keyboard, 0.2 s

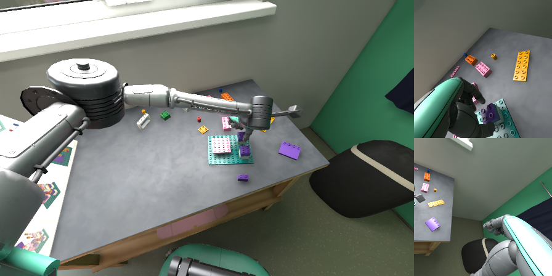R 394 130 143, 0 100 0, 20 0 98, 96, tips 15 -12 123, 21 106 124, 4 106 125, -13 107 122, -28 104 102. L 110 449 368, -1 100 0, 10 0 -99, 23, tips 15 -21 125, 16 -73 125, 6 -44 74, -10 -40 66, -22 -39 59. Base. Head 12 40. Camera 507, -4 79 61, 100 5 0

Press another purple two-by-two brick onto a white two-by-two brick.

L> r10
